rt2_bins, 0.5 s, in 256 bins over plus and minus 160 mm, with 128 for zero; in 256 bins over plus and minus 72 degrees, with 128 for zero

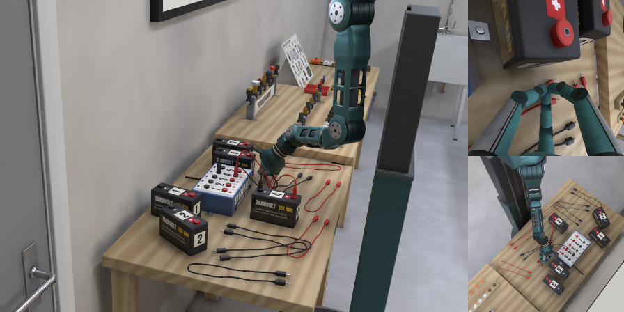R 331 -210 34, 32 -59 -74, -59 -74 33, 1, tips 0 -6 155, 10 6 153, -7 4 155. Base. Camera -56 1632 888, 25 -89 -39, -95 -30 6

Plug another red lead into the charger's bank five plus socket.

0 128 128 133 128 128 128 255 128 127 127 124 126 127 128 129 127 128 128 128
